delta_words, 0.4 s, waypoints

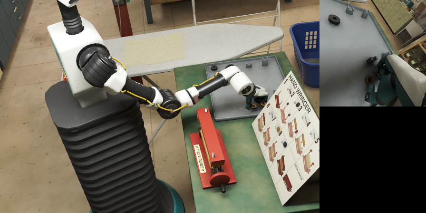R 251 1270 1366, -1 100 0, 75 1 66, 16, tips 16 24 105, 17 67 106, 6 43 73, -10 40 65, -21 39 59. Base. Camera 1291, -9 66 74, 99 14 0

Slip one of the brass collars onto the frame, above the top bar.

R right 1 near 1 tipaway 0 open 5t500498501i499505501m500500501r500500501l500500501 B500500500
